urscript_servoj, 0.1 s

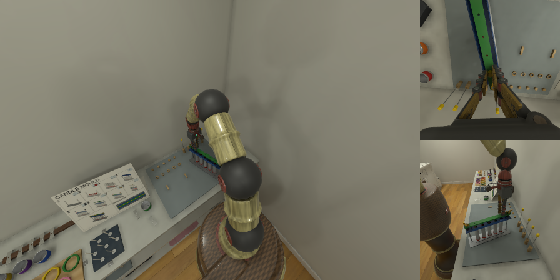R joints 16 26 31 82 0 41 -24, 624 -165 224, 0 0 -100, -15 99 0, 11. Torso joints 429. Base. Camera 44 142 1057, 52 -39 -76, -60 -80 0
servoj([0.2712, 0.4457, 0.5429, 1.4354, -0.0025, 0.7130, -0.4170])
rq_move(233)
set_torso([0.429])
set_base([0.000, 0.000, 0.0000])

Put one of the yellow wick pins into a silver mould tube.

servoj([0.2718, 0.4153, 0.5288, 1.4447, -0.0029, 0.7481, -0.4169])
rq_move(238)
set_base([0.000, 0.000, -0.0001])
